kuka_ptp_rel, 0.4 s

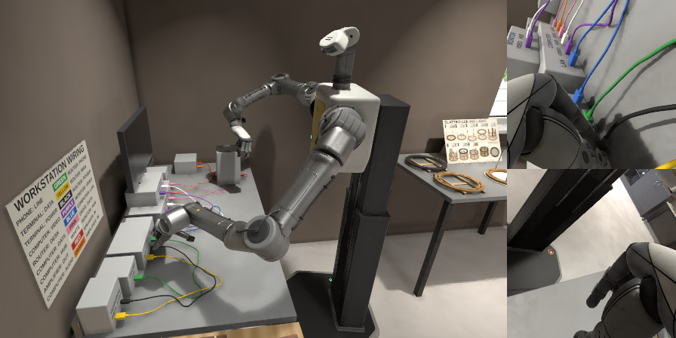R joints 54 82 -63 124 123 -67 -98, 439 -284 218, 14 15 -98, -73 68 0, 17, tips 15 27 134, 16 74 135, 7 47 80, -11 44 71. L joints 33 40 -47 87 54 -35 -50, 724 220 38, 53 12 -84, -21 98 0, 0, tips 17 -40 135, 17 -62 136, 7 -49 67, -11 -47 60. Torso joints 789. Base. Camera 299 1075 776, 5 -91 -42, -100 -7 1

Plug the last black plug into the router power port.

R: PTP_REL {A1 0.01, A2 -0.05, A3 -0.01, A4 -0.08, A5 0.01, A6 -0.04, A7 -0.02}
R: GRIP(17.1)
L: PTP_REL {A1 0.52, A2 -0.08, A3 -0.16, A4 -0.78, A5 0.80, A6 0.17, A7 -0.61}
L: SET_thumb({thumb_x 1.1, thumb_y -10.3, thumb_z -6.3})
L: SET_index({index_x 2.0, index_y 9.2, index_z -6.1})
